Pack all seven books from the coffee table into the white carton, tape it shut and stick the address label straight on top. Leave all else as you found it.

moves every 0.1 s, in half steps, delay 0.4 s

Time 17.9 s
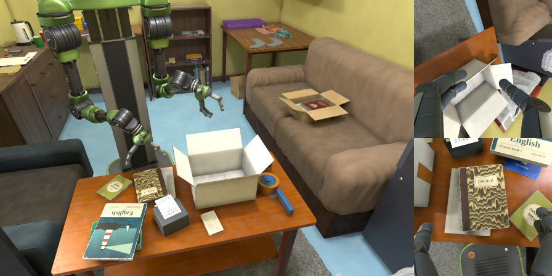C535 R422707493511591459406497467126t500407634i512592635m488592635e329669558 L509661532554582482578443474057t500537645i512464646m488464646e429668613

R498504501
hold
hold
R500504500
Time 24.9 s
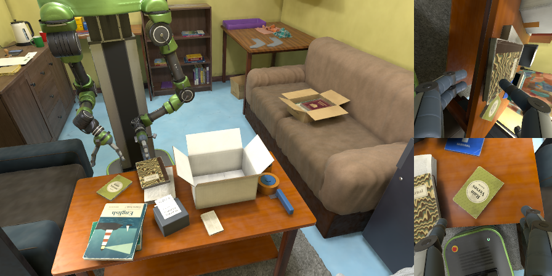C535 R371712500512591460402504480126t500425646i512574647m488574647e321661601 L412730529528564428523423440057t500537645i512464646m488464646e464671608

L501502502
R501500504 L501500504
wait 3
L503502487
L507502473
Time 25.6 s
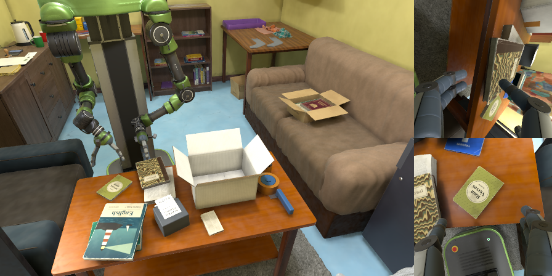C535 R371712500512591460402504480126t500425646i512574647m488574647e321661601 L413730529527564428523423440057t500537645i512464646m488464646e464670608

L513502461
L515502457
L517502454
L517502456t500496500i500504500m500504500
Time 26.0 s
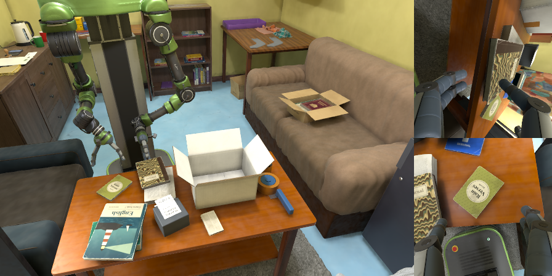C535 R371712500512591460402504480126t500425646i512574647m488574647e320660601 L413730529527564428523423440057t500537645i512464646m488464646e465670608

L515502463t500495500i500505500m500505500
L511502472t500495500
L506502484t500495500i500505500m500505500
Lt500495500i500505500m500505500
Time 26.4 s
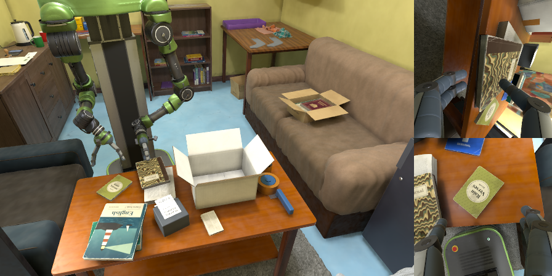C535 R371711500512591460402504480126t500425646i512574647m488574647e320660601 L415730522527564428523423440057t500537645i512464646m488464646e462671612

Lt500495500
Lt500495500i500505500m500505500
Lt500495500i500504500m500504500
L500500500t500495500i500504500m500504500
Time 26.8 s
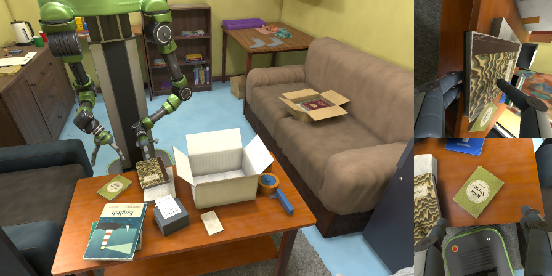C535 R371711500512591460402504480126t500425646i512574647m488574647e320660601 L417730516527564428523423440046t500532645i512469646m488469646e459671614

Lt500495500i500504500m500504500
Lt500495500i500504500m500504500
L500502500t500495500i500499500m500499500
Lt500495500i500499500m500499500
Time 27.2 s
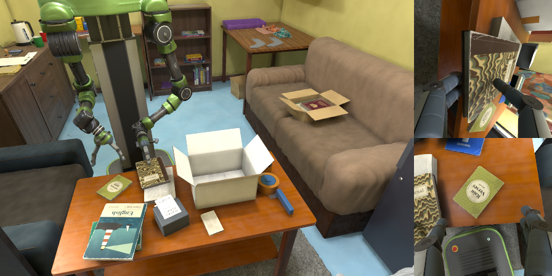C535 R371711500512591460402504480126t500425646i512574647m488574647e320660601 L417730516527564428523423440034t500526645i512474646m488474646e459671614

Lt500495500
Lt500495500
Lt500495500
L499496498t500495498i500505499m500505499
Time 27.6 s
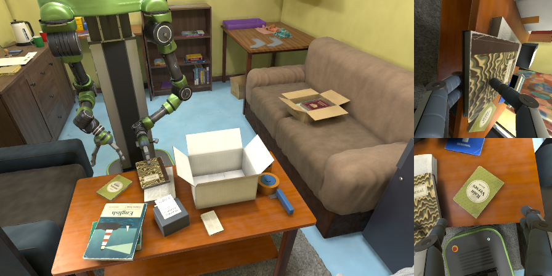C535 R371712500512591460402504480126t500425646i512574647m488574647e320660601 L417730516527564428523423440026t500520645i512476647m488476647e459671614

L501484496t500485493i500514496m500514496
L504464491t500476486i500523492m500523492
L506440484t500476486i500524491m500524491
L510416475t500477487i500524491m500524491
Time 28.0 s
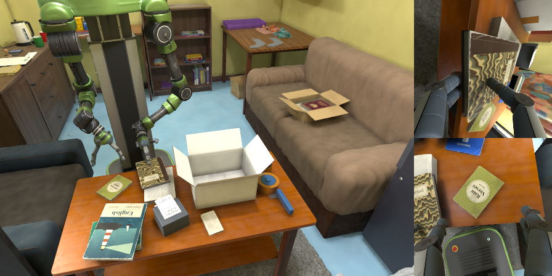C535 R371711500512591460402504480126t500425646i512574647m488574647e320660601 L417730516527564428523423440022t500515646i512475647m488475647e459671614

L514400465t500479489
L517390456
L522386444m500520492
L521382447t500478487i500519492
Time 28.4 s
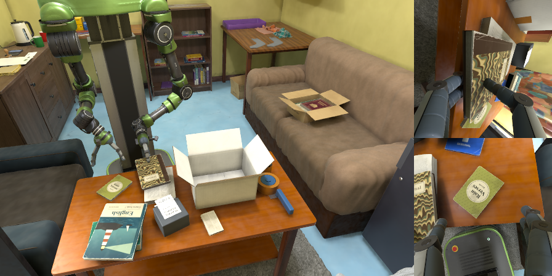C535 R371712500512591460402504480126t500425646i512574647m488574647e320660601 L418723514527564428523423440012t500509642i512479646m488479646e460670615

L517374456t500477486i500517493m500517493
L499370488498496499500
L474370526498490499500
L461372550497482497500
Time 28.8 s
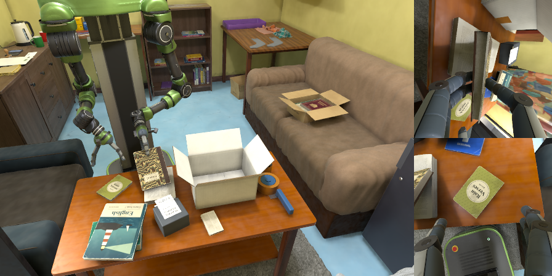C535 R371712500512591460402504480126t500425646i512574647m488574647e320660601 L421705506527565429523424439010t500510643i512483645m488483645e459670620

L471368555497472497500
L492362548497460497500
L510360539497452497500
L528368528499448498500
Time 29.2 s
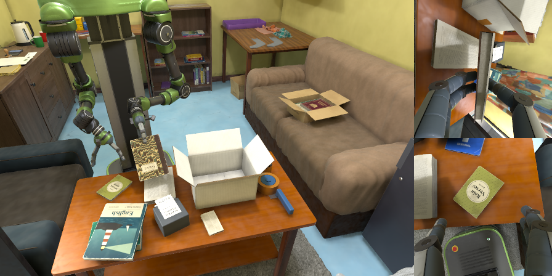C535 R371712500512591460402504480126t500425646i512574647m488574647e320660601 L420683505530564430525424441010t500510644i512483644m488484644e456670619

L545384515499446496500
L567404497497444497500t500476486m500515495
L588424479497442495500
L604444462497444495500
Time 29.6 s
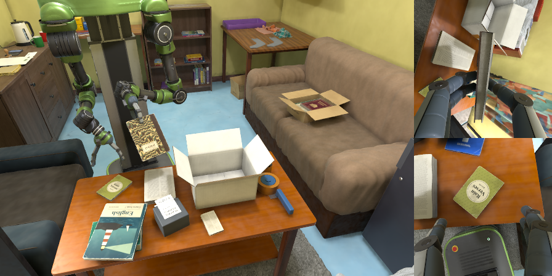C535 R371712500512591460402504480126t500425646i512574647m488574647e320660601 L419659513545563437536422448010t500510644i512484644m488484644e451673608

L619464448497444495500
L628482437497446495500
L634494429497448495500
L636504427497450495500
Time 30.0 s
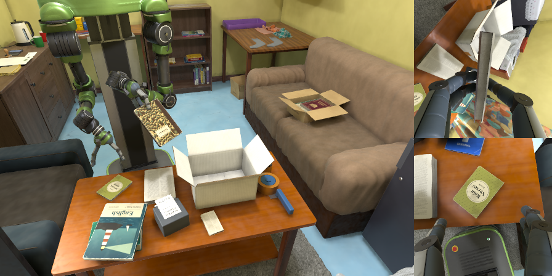C535 R371712500512591460402504480126t500425646i512574647m488574647e320660601 L432643512564562454549422462010t500510644i512483644m488483644e436675596

L637512424497452495500
L637518424497454495500
L635524425497454495500
L635528423497456495500
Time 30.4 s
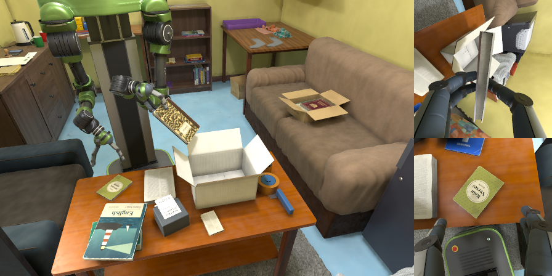C535 R371712500512591460402504480126t500425646i512574647m488574647e320660601 L453640502576561476557421479010t500510644i512483644m488483644e430674583

L633534423498458494500
L627540425499462496500
L615546428499470496500
L587542444497480497500
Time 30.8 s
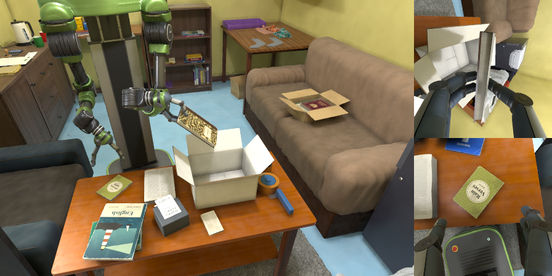C535 R371712500512591460402504480126t500425646i512574647m488574647e320660601 L476643490581559497559419497010t500510644i512483644m488483644e432670567

L551528468
hold
hold
hold
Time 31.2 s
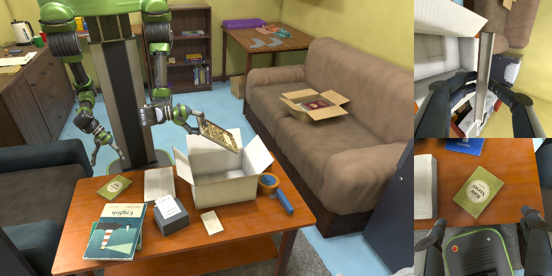C535 R371712500512591460402504480126t500425646i512574647m488574647e320660601 L497649478580558515557418509010t500510644i512483644m488483644e438663551

hold
L506516500501500502500
L516534504500500506500t500475485i500516495
L533568508496500516500
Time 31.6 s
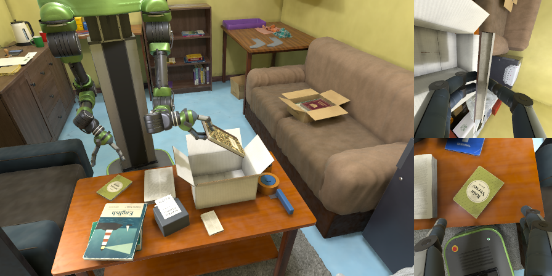C535 R371712500512591460402504480126t500425646i512574647m488574647e320660601 L501652475580558516556418512010t500510644i512483644m488483644e441660546

L549598512494500524500
L562622515494500531500
L566634516494500533500
L566634516494502533500
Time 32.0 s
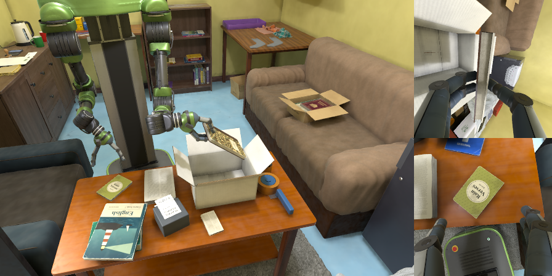C535 R371712500512591460402504480126t500425646i512574647m488574647e320660601 L503655475579560516559420512010t500510643i512483644m488483644e441660547

L560628515493502529500
L542608512495500520500
L525586508
L511564503
